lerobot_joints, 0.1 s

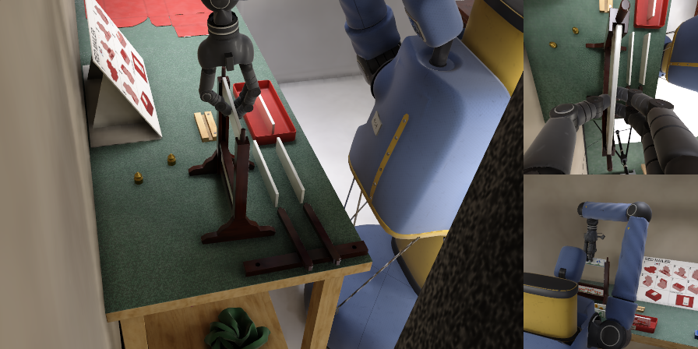R joints 153 4 -118 90 -71 68 -9, 608 116 292, -10 0 -99, -99 2 10, 2, tips 0 -10 176, 15 14 178, -15 14 178. Torso joints 321. Base. Camera 830 1099 1010, -22 -71 -67, -97 24 6
{"j1.pos": 152.6, "j2.pos": 3.9, "j3.pos": -118.0, "j4.pos": 90.3, "j5.pos": -71.3, "j6.pos": 67.9, "j7.pos": -8.6, "grip.pos": 1, "thumb_x.pos": 0.0, "thumb_y.pos": -10.3, "thumb_z.pos": 175.8, "index_x.pos": 15.2, "index_y.pos": 13.9, "index_z.pos": 177.7, "middle_x.pos": -15.2, "middle_y.pos": 13.8, "middle_z.pos": 177.7, "t1.pos": 321.1, "forward.pos": 0.0, "left.pos": 0.0, "turn_left.pos": 0.0}

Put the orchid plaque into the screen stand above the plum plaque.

{"j1.pos": 150.2, "j2.pos": 5.4, "j3.pos": -116.1, "j4.pos": 93.3, "j5.pos": -69.4, "j6.pos": 64.5, "j7.pos": -4.6, "grip.pos": 0, "thumb_x.pos": 0.0, "thumb_y.pos": 12.8, "thumb_z.pos": 163.8, "index_x.pos": 15.2, "index_y.pos": -7.1, "index_z.pos": 167.7, "middle_x.pos": -15.2, "middle_y.pos": -7.2, "middle_z.pos": 167.7, "t1.pos": 321.3, "forward.pos": 0.0, "left.pos": 0.1, "turn_left.pos": 0.0}
